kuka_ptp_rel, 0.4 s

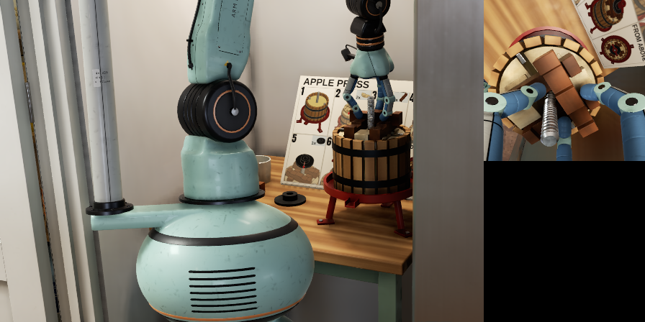R joints 59 6 119 18 44 20, 226 -341 977, 12 -6 -99, 0 -100 6, 46, tips 0 -33 147, 26 15 146, -27 15 147. Torso joints 218. Base. Camera -1533 -68 1423, 95 2 -30, 0 -100 -6

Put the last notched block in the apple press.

PTP_REL {A1 -1.81, A2 -0.21, A3 -4.47, A4 -1.78, A5 4.05, A6 3.95}
SET_thumb({thumb_x 0.0, thumb_y 1.3, thumb_z 0.0})
SET_middle({middle_x 2.1, middle_y -1.9, middle_z -0.1})
